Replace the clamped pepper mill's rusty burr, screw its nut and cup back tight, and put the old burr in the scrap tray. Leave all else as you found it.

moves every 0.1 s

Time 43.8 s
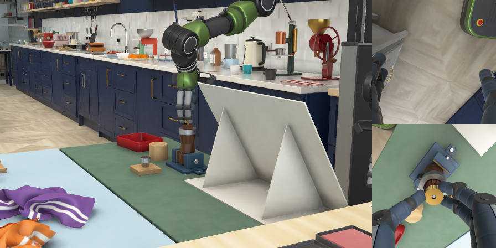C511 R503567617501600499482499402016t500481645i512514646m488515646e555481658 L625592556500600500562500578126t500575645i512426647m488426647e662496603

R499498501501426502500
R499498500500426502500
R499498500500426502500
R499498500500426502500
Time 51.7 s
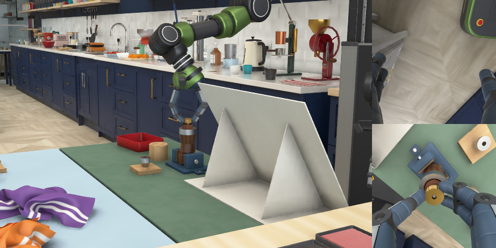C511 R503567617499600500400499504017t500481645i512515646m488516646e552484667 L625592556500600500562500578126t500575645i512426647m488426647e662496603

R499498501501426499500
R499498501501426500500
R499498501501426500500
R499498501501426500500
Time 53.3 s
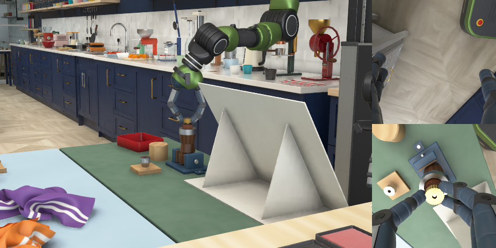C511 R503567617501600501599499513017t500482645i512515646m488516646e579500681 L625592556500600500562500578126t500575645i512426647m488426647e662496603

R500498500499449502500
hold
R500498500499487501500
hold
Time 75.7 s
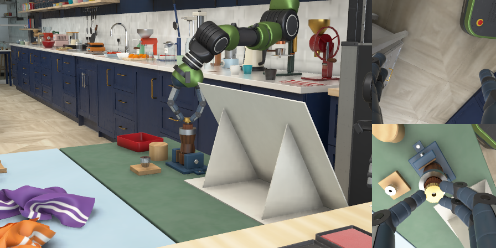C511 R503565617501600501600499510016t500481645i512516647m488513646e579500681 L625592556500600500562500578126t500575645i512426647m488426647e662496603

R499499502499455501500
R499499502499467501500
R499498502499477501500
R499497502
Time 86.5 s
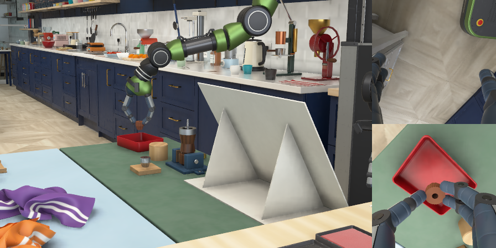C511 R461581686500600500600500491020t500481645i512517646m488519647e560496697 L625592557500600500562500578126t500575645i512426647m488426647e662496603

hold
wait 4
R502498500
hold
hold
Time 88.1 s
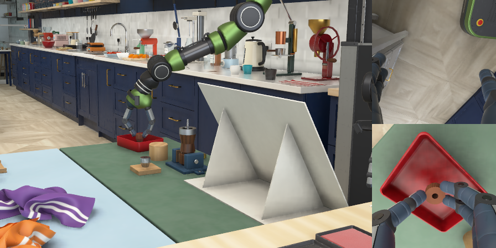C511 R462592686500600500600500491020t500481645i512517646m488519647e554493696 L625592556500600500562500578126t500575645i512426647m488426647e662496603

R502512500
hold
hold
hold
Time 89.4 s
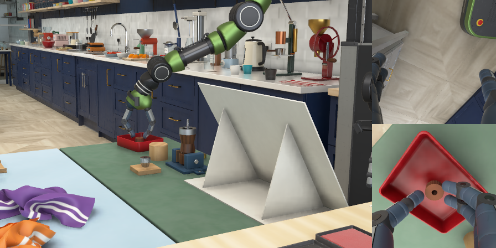C511 R461591686500600500600500491027t500477645i512520646m488522647e554493696 L625592557500600500562500578126t500575645i512426647m488426647e662496603

R503456490500496500500i500513500
R505456474500493500500
R507461457500492500500t500497500
R510472443500491499500
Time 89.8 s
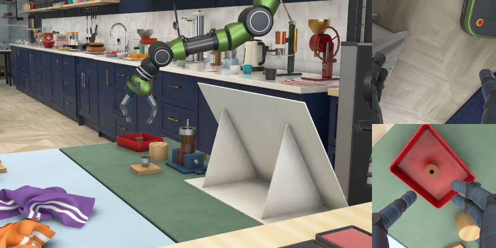C511 R463578680500600500600500497049t500466645i512532646m488533647e562497695 L625592557500600500562500578126t500575645i512426647m488426647e662496603

R510479435500490500500
R511485431500490500500
R511486430499490500500
R511486429499489500500
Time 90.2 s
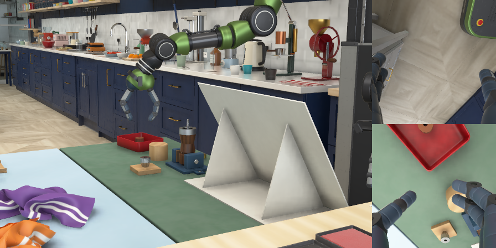C511 R465572658499600501600500508050t500466645i512533646m488533647e562496689 L625592556500600500562500578126t500575645i512426647m488426647e662496603

R511486430499489499500
R511487430500489500500
R511487430500489500500
R511487432500489500500
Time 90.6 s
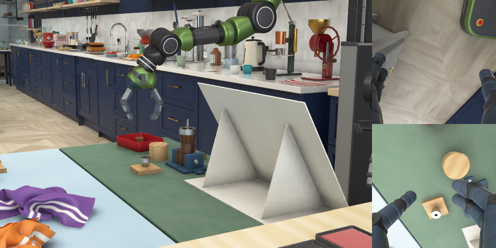C511 R468568635500600501598500520050t500466645i512533646m488533647e559493680 L625592557500600500562500578126t500575645i512426647m488426647e662496603

R510487435499490500500
R509488443499490500500
R508490451499491500500
R507492462499492500500
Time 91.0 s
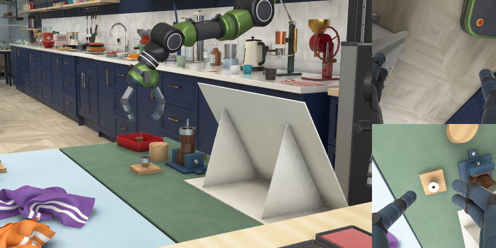C511 R471565615500600500595500531050t500466645i512533646m488533647e556488670 L625592556500600500562500578126t500575645i512426647m488426647e662496603

R506494472500493500500
R504496483500495500500
R502497492
hold
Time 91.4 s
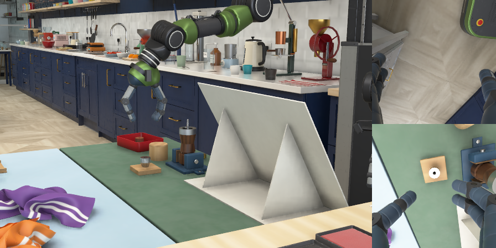C511 R472564607500600500593500537050t500466645i512533646m488533647e554485666 L625592556500600500562500578126t500575645i512426647m488426647e662496603

hold
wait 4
R501499502
hold
hold
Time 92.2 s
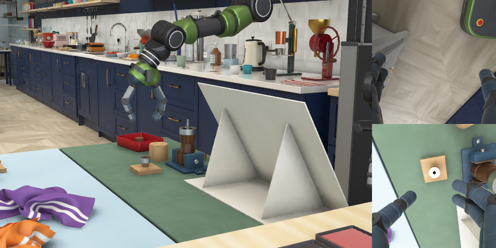C511 R472564607500600500593500538050t500466645i512533646m488533647e554485666 L625592556500600500562500578126t500575645i512426647m488426647e662496603

hold
R501499501
R501503501e498502498 L501504501e498503498
R501511501e498510498 L501512501e498511498
R501521501e497518498 L501522501e497519497
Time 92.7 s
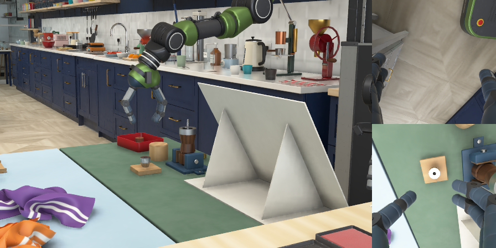C511 R472566608500600500593500538050t500466645i512533646m488533647e554486666 L625594557500600500562500578126t500575645i512426647m488426647e662497603

R501529500e496522497 L501529500e496523495
R501532500e496524497 L501532500e496524494
R501530500e497524497 L501530500e497525496
R501527501e498525498 L501528501e498526497
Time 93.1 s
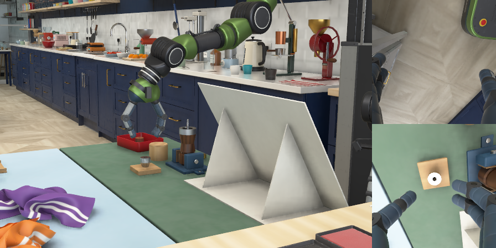C511 R472576607500600500593500538050t500466645i512533646m488533647e554494666 L625604556500600500562500578126t500575645i512426647m488426647e661506602

R501525501e498525499 L501526501e498526498
R502522501e499526499 L501522501e500527500
R501514501e500522500 L501515501e501524502
hold
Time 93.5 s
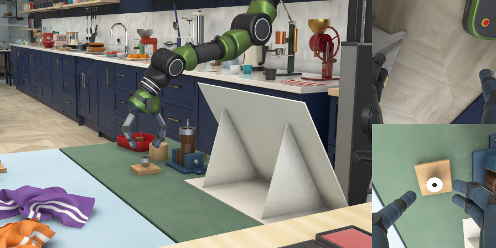C511 R472583607500600500593500538050t500466645i512533646m488533647e554503666 L625611556500600500562500578126t500575645i512426647m488426647e662515603

R501501501
hold
hold
R501507501t500504501i500495501m500495500
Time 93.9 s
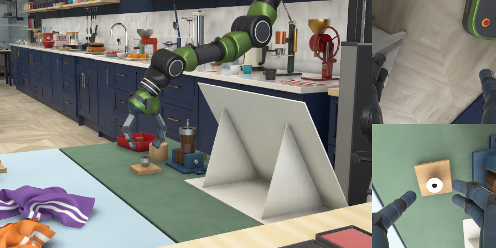C511 R472583608500600500593500538050t500466645i512533646m488533647e554505666 L625612557500600500562500578126t500575645i512426647m488426647e662516603

R501514500
R501520501t500505500i500495500m500494500
R501522500t500505500i500494500m500494500
R501518501t500506500i500494500m500494500
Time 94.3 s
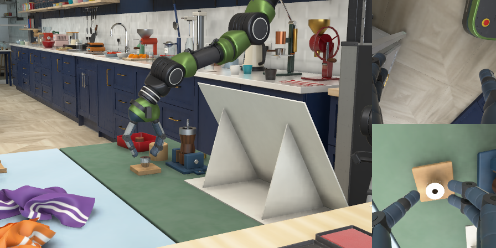C511 R472590607500600500593500538037t500472646i512526647m488526647e552502665 L625612556500600500562500578126t500575645i512426647m488426647e662516603

R501512501t500505500i500494500m500494500
R501505501t500505500i500494500m500494500
Rt500505500i500494500m500494500
Rt500505500i500494500m500494500
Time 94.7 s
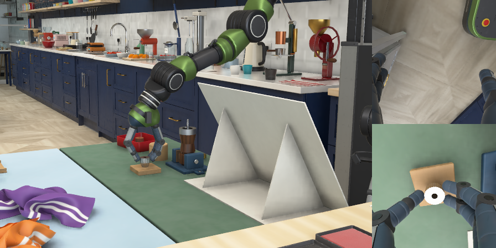C511 R472592607500600500593500538024t500478646i512519647m488520647e550501663 L625612556500600500562500578126t500575645i512426647m488426647e662516603

Rt500505500i500494500m500497500
Rt500500499i500497500m500499500
Rt500506498i500496498m500494498
Rt500511496i500492497m500490497
Rt500514495i500491496m500489496
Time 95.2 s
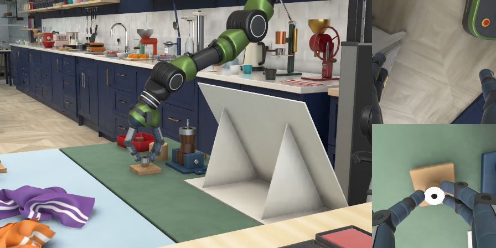C511 R472593607500600500593500538021t500479645i512517647m488518647e550500663 L625612556500600500562500578126t500575645i512426647m488426647e662516603

Rt500510497i500493498m500491497
hold
hold
Rt500510497
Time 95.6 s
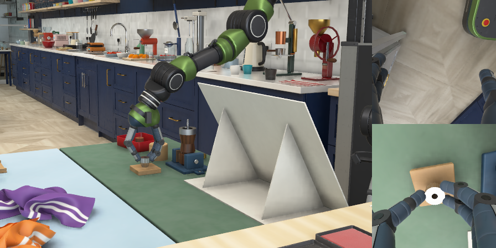C511 R472593607500600500593500538020t500480645i512517647m488518647e550501663 L625612556500600500562500578126t500575645i512426647m488426647e662516603

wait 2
R501496501t500511496i500492497m500490496e498495498 L501497500
R501490501e498489498 L501491500e498490498
R501481501e498481498 L501482500e498482498
R502472501i500491497m500489496e500476500 L501473501e499476499
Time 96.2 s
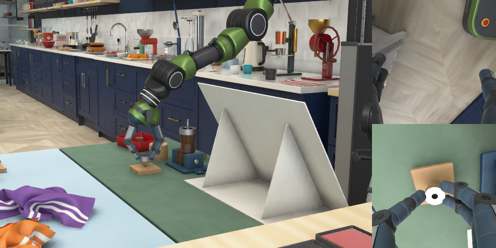C511 R472590607500600500593500538020t500480645i512517647m488518647e550499663 L625609556500600500562500578126t500575645i512426647m488426647e662514603

R502465501t500511496e501474501 L501466501e501473501
R502465501e501473500 L501466501e500472500
R502468501t500512496e499471499 L501469501e499471499
R501471501t500513495i500490496m500488496e497469498 L501472501e498471497
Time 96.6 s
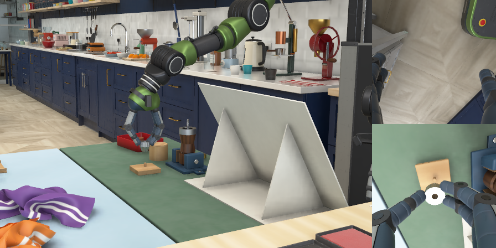C511 R472580608500600500593500538020t500480645i512517647m488518647e551491664 L625599556500600500562500578126t500575645i512426647m488426647e663506604

R501474501e496468497 L501475501e497470496
R501479501e494466495 L501480500e495470494
L501488501
hold
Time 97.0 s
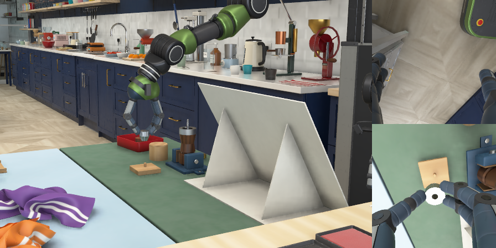C511 R472573607500600500593500538020t500481645i512517646m488518647e550481663 L625592556500600500562500578126t500575645i512426647m488426647e662497603

hold
hold
hold
R506491502
R512484504
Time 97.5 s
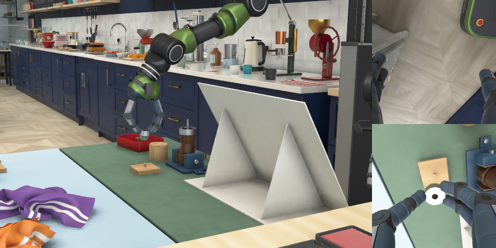C511 R472573608500600500593500538020t500481645i512517646m488518647e551481664 L625592556500600500562500578126t500575645i512426647m488426647e662497603

R519474507
R526466509
R534460512
R541459514
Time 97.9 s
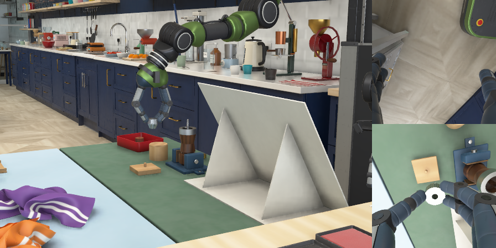C511 R479563610499600500593501538020t500481645i512517646m488518647e562491671 L625592557500600500562500578126t500575645i512426647m488426647e662497603

R546467516
R549477517
R547489516
R542497515
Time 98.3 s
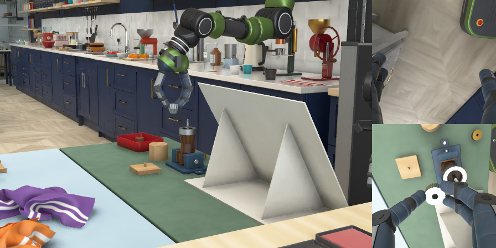C511 R494554615499600500593501538020t500481645i512517646m488518647e575499680 L625592556500600500562500578126t500575645i512426647m488426647e662496603

R531505511
R521510508
R511509504
hold
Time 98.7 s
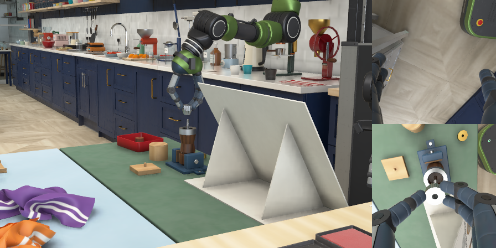C511 R502557618500600500593500538020t500481645i512517646m488518647e581502685 L625592556500600500562500578126t500575645i512426647m488426647e662496603

hold
hold
hold
R501500501
R501502502
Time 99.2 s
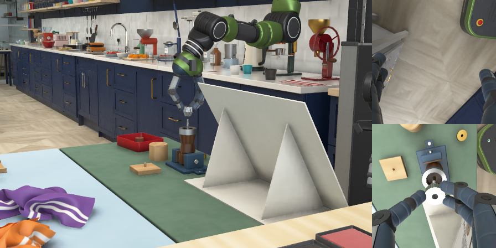C511 R503557618500600500593500538020t500481645i512517646m488518647e581502685 L625592556500600500562500578126t500575645i512426647m488426647e662496603

R500505502
R500507501
R500509501
R501510501
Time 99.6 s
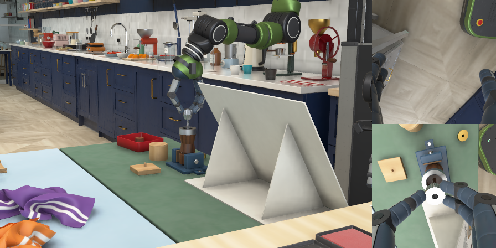C511 R502560618500600500593500538020t500481645i512517646m488518647e581502685 L625592556500600500562500578126t500575645i512426647m488426647e662496603

R501512501
R501514501
R501515501
R501515500
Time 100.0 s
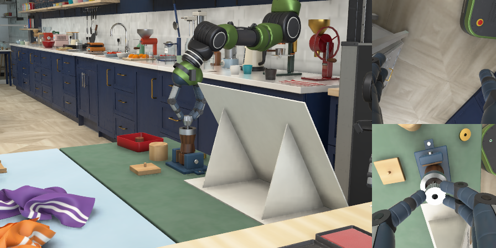C511 R503565618500600500593500538020t500481645i512517646m488518647e581502685 L625592556500600500562500578126t500575645i512426647m488426647e662496603

R501514501
R501513501
R501510501
R501507501
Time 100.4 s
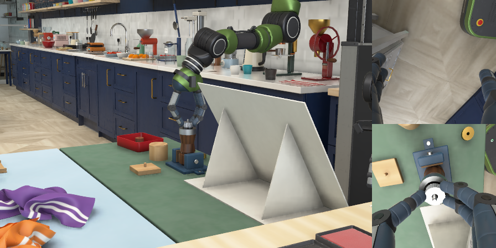C511 R503569618500600500593500538020t500481645i512516646m488518647e581501684 L625592556500600500562500578126t500575645i512426647m488426647e662496603

hold
hold
hold
R501498501t500509497i500492497m500490496
R501497501t500503499i500497499m500497499
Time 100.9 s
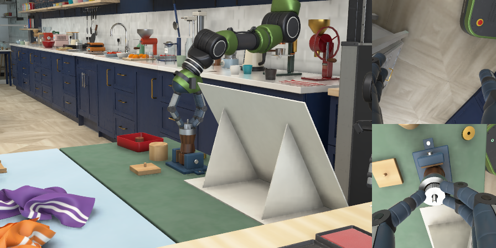C511 R503570618500600500593500538020t500480645i512516646m488518647e581501684 L625592556500600500562500578126t500575645i512426647m488426647e662496603

R501495501t500499500i500501500m500501500
R501493501t500498500i500502500m500502500
R501486501t500497500i500503500m500503500
R501478502t500497500i500504500m500504500
